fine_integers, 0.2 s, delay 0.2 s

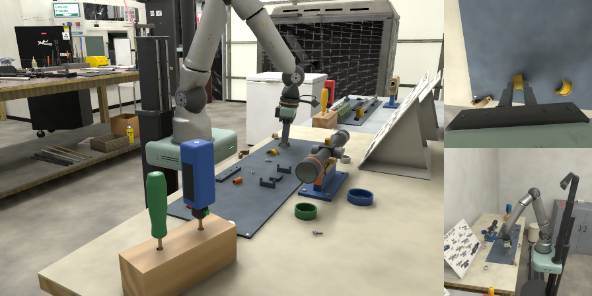R 355 131 28, -9 -2 -100, 23 -97 0, 21. Base. Camera 791 -1048 378, -49 82 -30, 86 51 -2
35520,13066,2753,31064,3569,-1389,2053,0,0,0

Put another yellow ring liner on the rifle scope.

35827,12844,4737,31065,3577,-1379,0,0,0,0
